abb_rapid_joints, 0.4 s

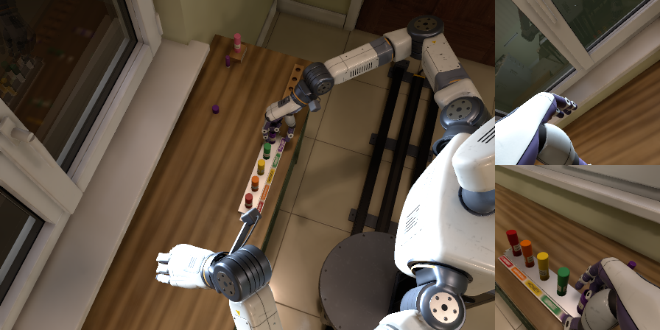R joints 47 65 -64 110 78 -39 28, 507 -195 831, -14 43 -89, 94 33 1, 27, tips 15 18 124, 15 76 125, 6 44 74, -10 41 66, -21 39 60. L joints 96 59 -56 104 76 -100 39, 539 307 1171, 0 0 -100, -100 0 0, 96, tips 15 12 123, 21 -106 124, 4 -106 125, -13 -107 122, -28 -104 102. Torso joints 643. Base. Camera 380 467 2144, 13 -38 -92, -94 -33 1
T_ROB_R: MoveAbsJ [47.5,65.1,-64.2,110.2,78.1,-38.6,27.6], vmax, fine, tool0;
T_ROB_R: g_MoveTo 27.2;
T_ROB_R: Set_thumb [15.0,17.7,124.3];
T_ROB_R: Set_index [15.2,75.9,125.2];
T_ROB_R: Set_middle [6.4,44.0,73.8];
T_ROB_R: Set_ring [-9.9,40.7,65.8];
T_ROB_R: Set_little [-21.5,38.8,59.9];
T_ROB_L: MoveAbsJ [95.6,58.7,-56.1,104.0,76.1,-99.8,39.3], vmax, fine, tool0;
T_ROB_L: g_MoveTo 96.0;
T_ROB_L: Set_thumb [15.1,12.0,123.1];
T_ROB_L: Set_index [21.1,-105.7,124.2];
T_ROB_L: Set_middle [4.0,-106.2,125.3];
T_ROB_L: Set_ring [-12.5,-106.9,121.5];
T_ROB_L: Set_little [-28.1,-104.4,102.2];
Set_torso [642.5];
Set_base [0.0,0.0,0.0];

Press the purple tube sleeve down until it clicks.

T_ROB_R: MoveAbsJ [47.9,63.7,-65.5,112.7,66.6,-42.3,33.9], vmax, fine, tool0;
T_ROB_R: g_MoveTo 27.4;
T_ROB_R: Set_middle [6.4,44.0,74.0];
T_ROB_R: Set_ring [-10.0,40.8,65.9];
T_ROB_R: Set_little [-21.2,38.7,59.9];
Set_base [0.0,0.1,0.0];
